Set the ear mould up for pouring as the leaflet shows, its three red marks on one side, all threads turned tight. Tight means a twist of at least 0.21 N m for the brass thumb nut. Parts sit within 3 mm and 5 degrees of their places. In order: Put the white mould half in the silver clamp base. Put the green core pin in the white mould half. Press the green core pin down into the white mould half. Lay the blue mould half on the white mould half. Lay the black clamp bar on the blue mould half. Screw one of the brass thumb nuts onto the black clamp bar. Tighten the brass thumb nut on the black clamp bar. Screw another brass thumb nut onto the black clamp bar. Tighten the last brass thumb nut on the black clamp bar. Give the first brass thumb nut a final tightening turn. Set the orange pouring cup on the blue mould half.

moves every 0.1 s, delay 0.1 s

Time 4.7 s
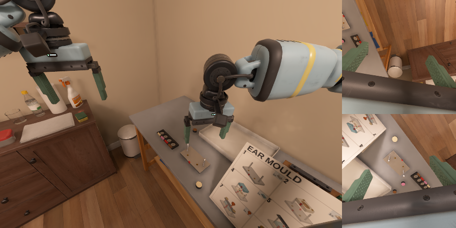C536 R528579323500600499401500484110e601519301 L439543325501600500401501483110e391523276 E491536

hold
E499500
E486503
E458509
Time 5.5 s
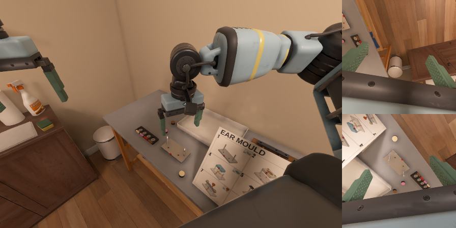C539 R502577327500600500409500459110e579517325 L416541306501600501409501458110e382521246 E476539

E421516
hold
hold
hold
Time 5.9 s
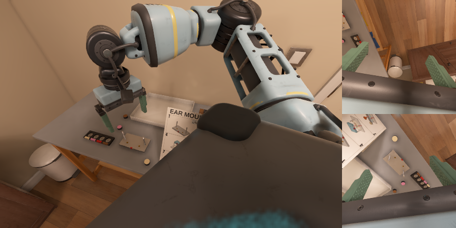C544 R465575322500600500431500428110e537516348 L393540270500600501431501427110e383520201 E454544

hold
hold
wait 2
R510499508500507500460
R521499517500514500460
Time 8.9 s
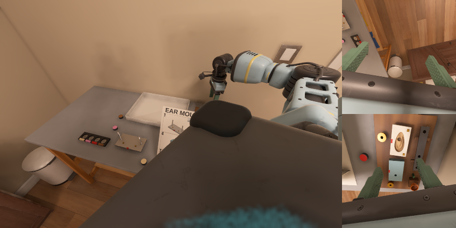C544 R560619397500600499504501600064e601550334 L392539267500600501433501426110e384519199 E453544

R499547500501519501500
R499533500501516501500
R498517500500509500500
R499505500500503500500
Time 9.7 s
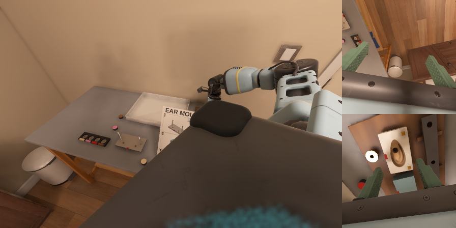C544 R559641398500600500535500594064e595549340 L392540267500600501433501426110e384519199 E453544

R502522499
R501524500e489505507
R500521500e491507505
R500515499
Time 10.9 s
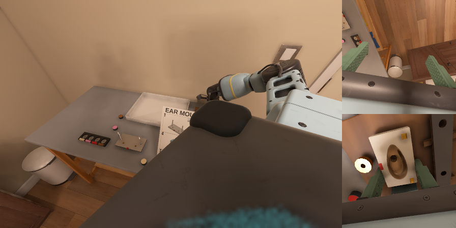C544 R560653397500600500535500594056e589551343 L392540267500600501433501426110e384519199 E453544

R500500500500500500490
R500500500500500500490
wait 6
R500489500
R500475500
R496458499
R490448497
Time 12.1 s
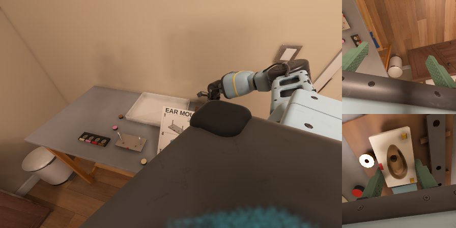C544 R560646397500600500535500594056e592550341 L392539267500600501433501426110e384519199 E453544

R473454494
R456467491
R444481489500499500500
R440491487500498500500
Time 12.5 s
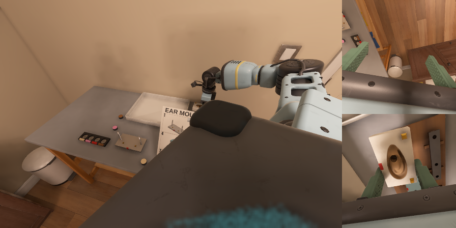C544 R546628394500600501535500594056e595548339 L392539267500600501433501426110e384519199 E453544

R439497486
R440499486499498501500
R440500486
R439500486500498501500
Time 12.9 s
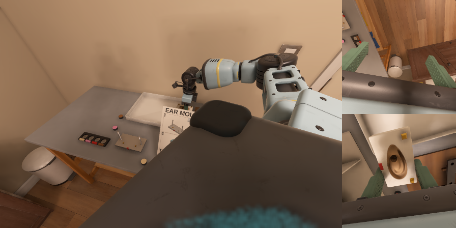C544 R520627388500600500532500595056e582547347 L392539267500600501433501426110e384519199 E453544

R439500486
R440499487500499500500
R440499487500498500500
R440499487
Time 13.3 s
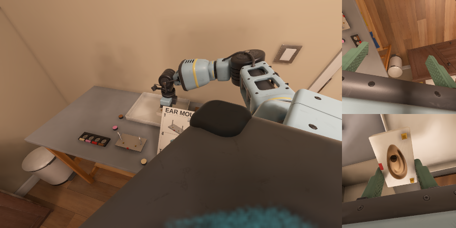C544 R497627383500600500531500595056e563547354 L392539267500600501433501426110e384519199 E453544

R439499486
R440500486500499501500
R441501487501498501500
R445503488501498500500e447503492
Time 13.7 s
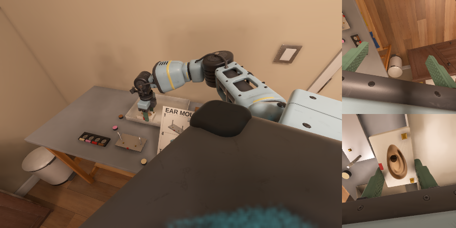C544 R467627377500600500528500596056e540549355 L392539267500600501433501426110e384519199 E453544

R458507490
R473509494
R488507497
R497502500500499501500
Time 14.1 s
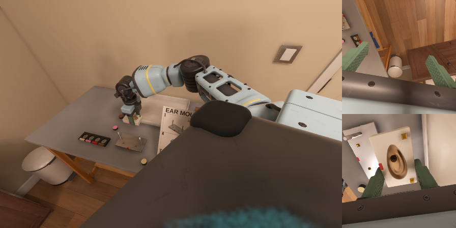C544 R451631373500600500527500596056e522551352 L392540267500600501433501426110e384519199 E453544

hold
hold
hold
Re497493499
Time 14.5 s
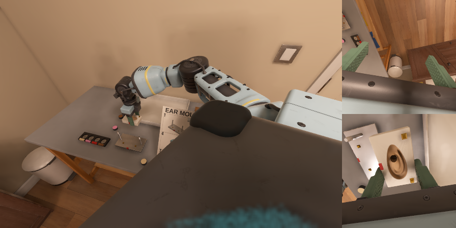C544 R451631373500600500526500597056e521552351 L392539267500600501433501426110e384519199 E453544

Re494486499
Re492483498
Re492484498
Re492484497
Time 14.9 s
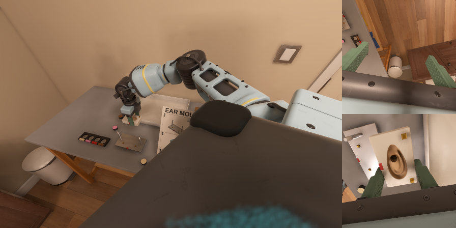C544 R451631373500600500526500597056e518548351 L392540268500600501433501426110e384520199 E453544

Re491485497
Re491485496
Re490486495
hold
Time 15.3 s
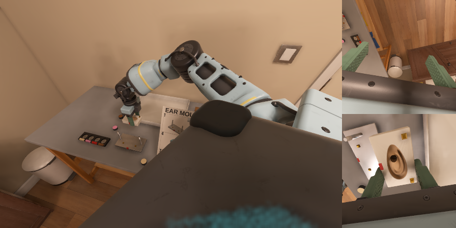C544 R451631373500600500526500597056e515541350 L392540268500600501433501426110e384520199 E453544

hold
Re498498500
hold
hold
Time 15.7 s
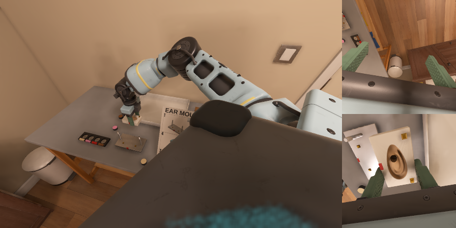C544 R451631373499600500526500597056e513538348 L392540268500600501433501426110e384519199 E453544

hold
R502503488e505502503 L500500500
R503508475e509505505
R501514469e506511504
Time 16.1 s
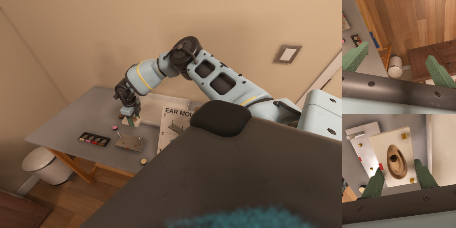C544 R451632369500600500526500596056e514538349 L392540267500600501433501426110e384519199 E453544

R497519468500500500500e502518502
R495526469e497525500
R494530473e492525498
R495527482
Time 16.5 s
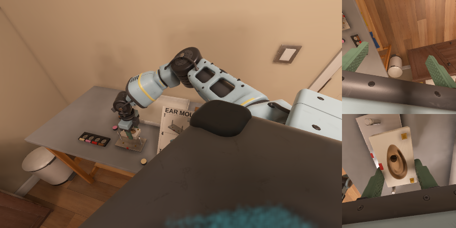C544 R450640358500600500526500596056e515545350 L392540268500600501433501426110e384520199 E453544

R497524490
R499517496
R500512499
hold
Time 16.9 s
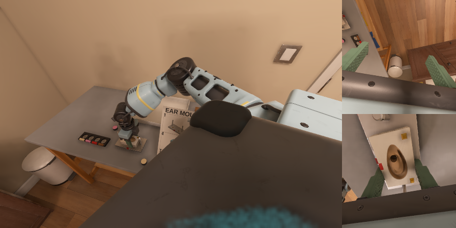C544 R449651352500600500526500596056e512552348 L392539267500600501433501426110e384519199 E453544

hold
R500500500
hold
hold
R500501500
hold
R500502500
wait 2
R500501500500500500514
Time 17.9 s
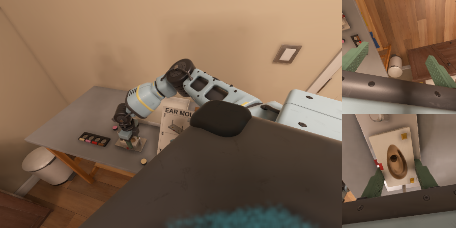C544 R449652353500600500526500597056e512553348 L392540268500600501433501426110e384520199 E453544

R500500500
R500499500
R500498500
hold
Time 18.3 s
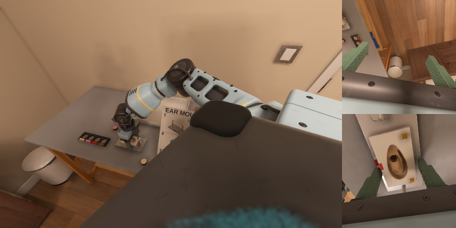C544 R449652352500600500526500597070e512553348 L392540267500600501433501426110e384519199 E453544

hold
hold
R500487501
R500473501500500500460
R502458503
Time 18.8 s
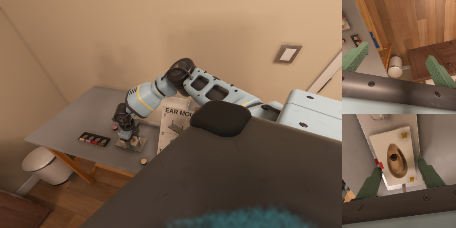C544 R449650352500600500526500597070e512552348 L392540267500600501433501426110e384519199 E453544

R509452506
R525462518
R541480529e541485511
R550494535e548499511
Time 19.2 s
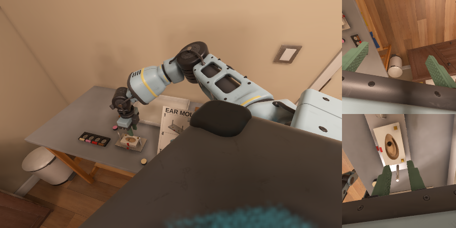C544 R454632357500600501526499597030e522541352 L392540268500600501433501426110e384519199 E453544

R551498537e550506508
R552501536
R552501535
R554503532500501499500
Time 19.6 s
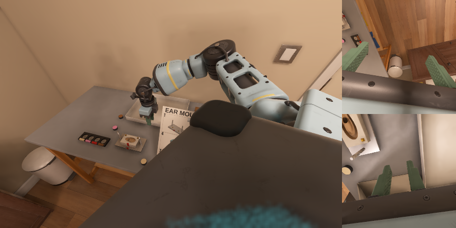C544 R475630372500600500526500597030e543542355 L392539268500600501433501426110e384519199 E453544

R555502529
R557502526e546508493
R558502522
R560502519
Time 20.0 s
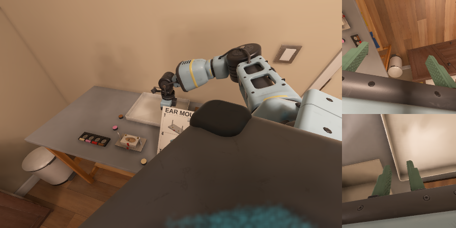C544 R500631385500600500527500596030e562544354 L392540268500600501433501426110e384520199 E453544

R560501516
R561502514
R560502513
R562502513500501499500
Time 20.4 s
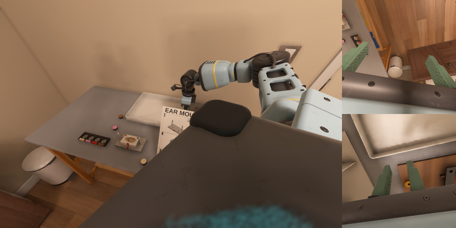C544 R526632392500600500527500596030e581547348 L392540268500600501433501426110e384520199 E453544

R561501513
R561502512
R561502513
R561502513
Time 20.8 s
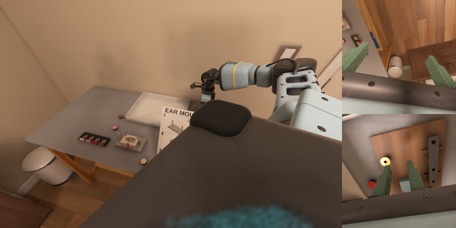C544 R553633397500600500528500596030e594549340 L392540268500600501433501426110e384520199 E453544

R560503513
R560506513
R555509512500501500500
R542513508
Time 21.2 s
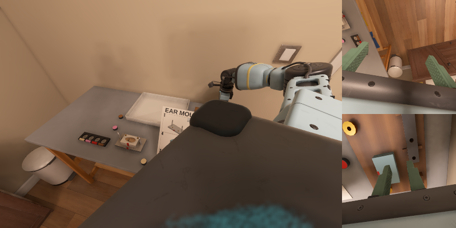C544 R579634403500600500528500596030e600549336 L392540268500600501433501426110e384520199 E453544

R525514505
R511509503
R503503501
hold
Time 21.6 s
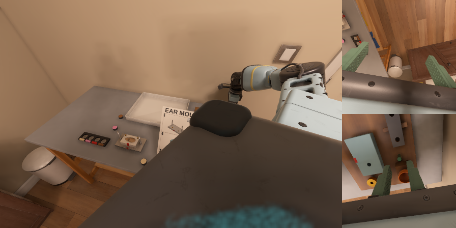C544 R592639406500600500529500596030e598550337 L392540268500600501433501426110e384520199 E453544

hold
R500508500
R499515500
R499520500
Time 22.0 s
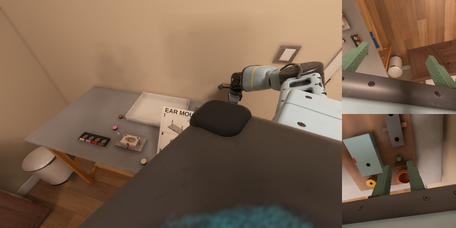C544 R592641406500600500529500596030e597550338 L392540268500600501433501426110e384520199 E453544

R499522500
R500519500
R500514500
R500508500
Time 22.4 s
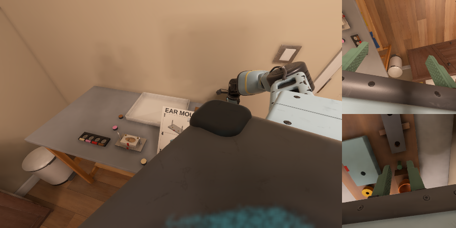C544 R592649406500600500529500596030e592553341 L392540268500600501433501426110e384520199 E453544

hold
hold
hold
R500500500500500500470
hold
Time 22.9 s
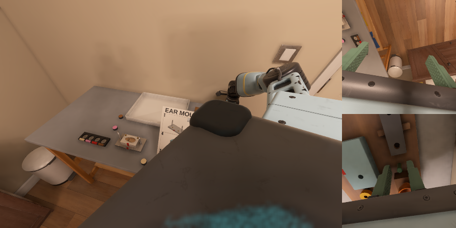C544 R592651406500600500529500596030e591553342 L392540268500600501433501426110e384520199 E453544

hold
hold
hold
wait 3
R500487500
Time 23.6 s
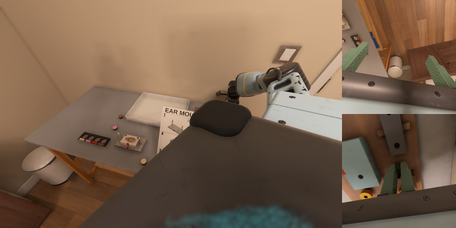C544 R592651406500600500529500596009e591553342 L392540268500600501433501426110e384520199 E453544

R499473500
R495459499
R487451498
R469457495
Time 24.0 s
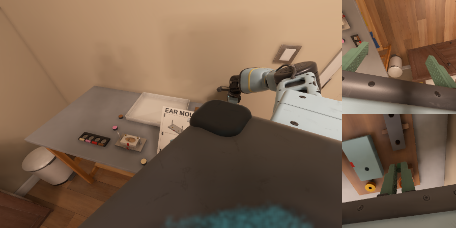C544 R591641405500600500529500596010e597550337 L392540268500600501433501426110e384520199 E453544

R452470493
R441485492
R438494491
R438499490500499500500
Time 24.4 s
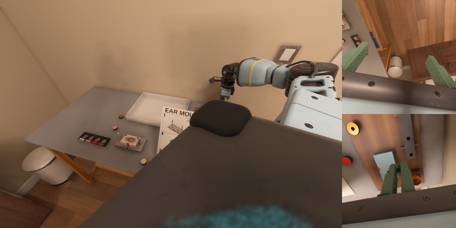C544 R576627403500600500529500596009e600549335 L392540268500600501433501426110e384520199 E453544

R438500490
R438501490
R438501490
R438501490
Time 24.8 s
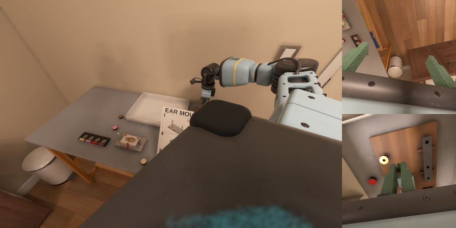C544 R545627399501600500528499596009e591549342 L392540268500600501433501426110e384520199 E453544

R439501488
R439500485
R440500482e464498515
R441500478e463497513
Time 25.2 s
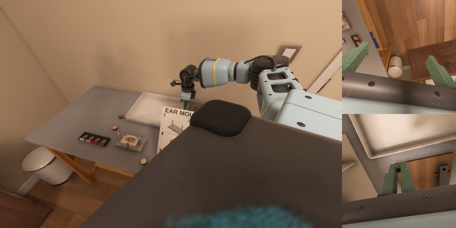C544 R522627394501600500528499596009e577549349 L392540268500600501433501426110e384520199 E453544

R443500476500499501500e463499511
R444499473
R445501470
R446500469
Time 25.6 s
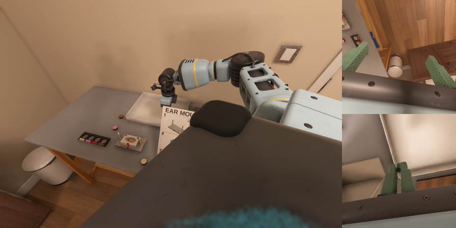C544 R494627383500600500527500596009e561548354 L392539267500600501433501426110e384519199 E453544

R446501469
R446501469e453500500
R446501469
R445501469
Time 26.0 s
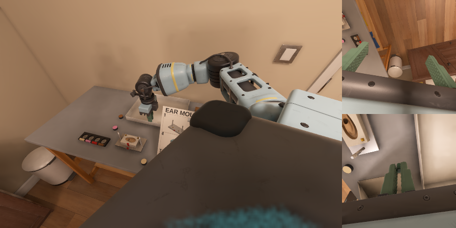C544 R470627369501600500527500596009e542549355 L392539267500600501433501426110e384519199 E453544

R448507469
R453518473500499500500
R463530479
R479533488
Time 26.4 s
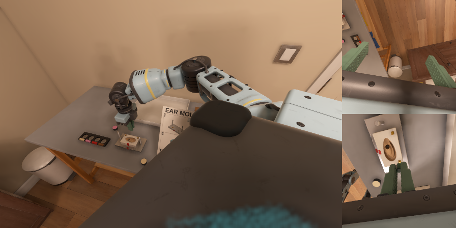C544 R450629358501600500527500596009e520553351 L392540268500600501433501426110e384519199 E453544

R494528496
R500516500
hold
R500500501
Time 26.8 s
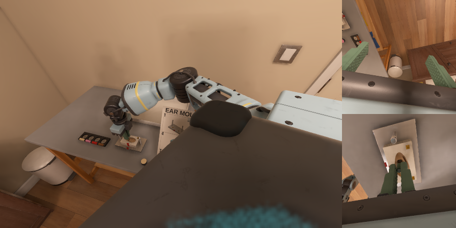C544 R442643353501600500526499596009e513560348 L392540268500600501433501426110e384519199 E453544

hold
Re499496501
Re496489500
Re494485499
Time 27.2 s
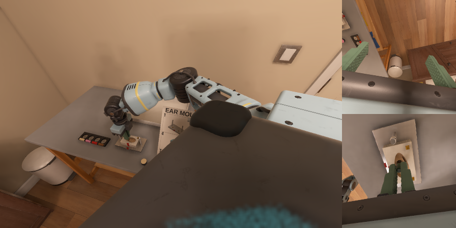C544 R442643353501600500526500596009e513559348 L392540267500600501433501426110e384519199 E453544

Re493482498
Re492483498
R500500500e491483497
Re491483496
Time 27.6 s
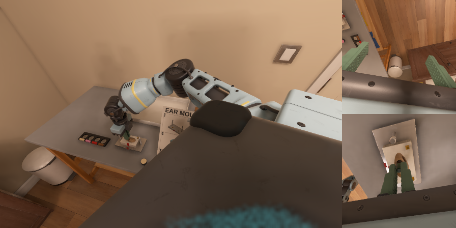C544 R442643354501600500526499596009e510552347 L392540268500600501433501426110e384520199 E453544

Re490483495
Re492488496
hold
hold
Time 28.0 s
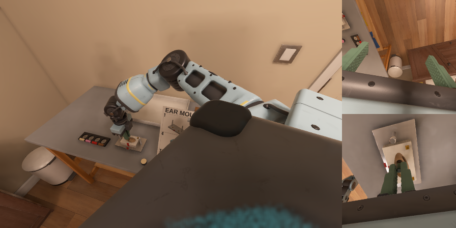C544 R442643353500600500526499596009e506546345 L392540268500600501433501426110e384519199 E453544

hold
hold
R500502501
R500504501
R500505501499500501500e504508502
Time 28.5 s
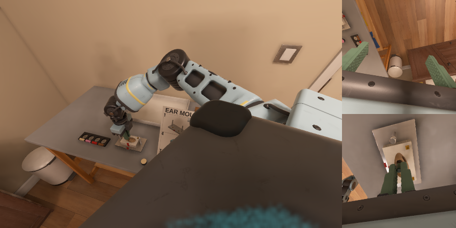C544 R442643354501600500526499596009e505546345 L392539268500600501433501426110e384519199 E453544

R500504501e506510503
R501505500e504509502
R500505500e502508501
R500505500e502508500
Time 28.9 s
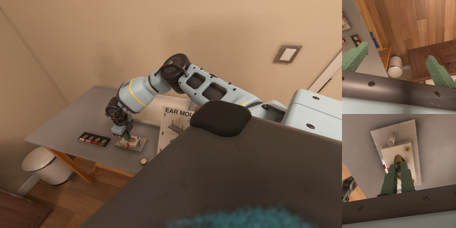C544 R442645354500600499526501596009e507549346 L392540268500600501433501426110e384519199 E453544

R500505500e502508500
R500505500
R501506500
R499502500
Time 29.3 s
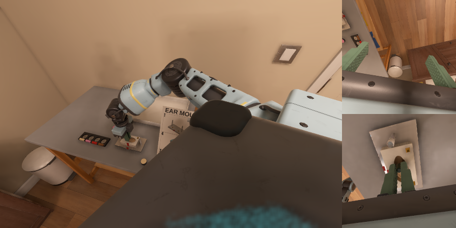C544 R442647354500600499526501596009e507553346 L392540268500600501433501426110e384520199 E453544

hold
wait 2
R500502500
hold
hold
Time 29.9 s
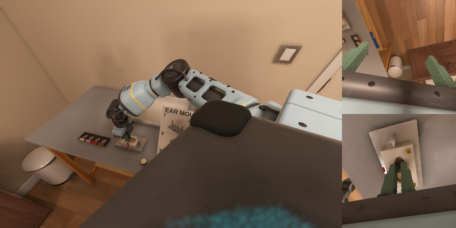C544 R442648354500600500526500596009e507553346 L392540268500600501433501426110e384520199 E453544

hold
R500501500500500500515
R500500500
R500499500
R501499501
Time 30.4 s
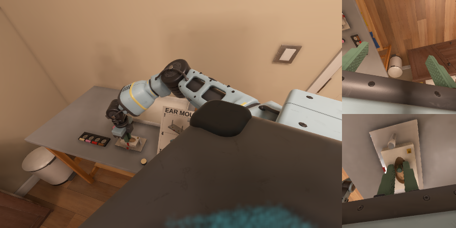C544 R442648354500600500526500596023e507553346 L392540268500600501433501426110e384520199 E453544

hold
R500499500
hold
hold
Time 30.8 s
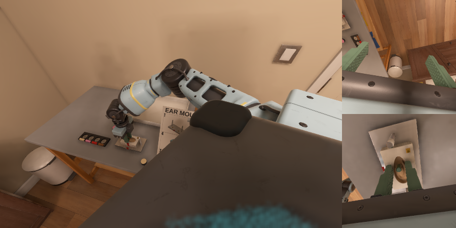C544 R442647354500600500526500596024e507553346 L392540268500600501433501426110e384519199 E453544

R500488500
R502475501500500500540
R510463507500500500540
R522462513500500500540
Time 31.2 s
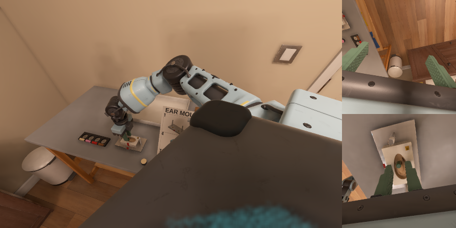C544 R442642354500600500526500596027e509549347 L392540268500600501433501426110e384519199 E453544

R537473522500500500534
R549488529
R554498532
R554501531
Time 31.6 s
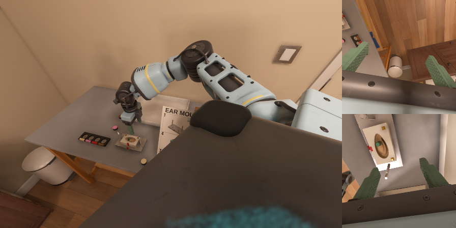C544 R454631361500600500526500596076e525541353 L392540268500600501433501426110e384520199 E453544

R555502529500501500500e551506506
R557502527
R559503523
R560502520
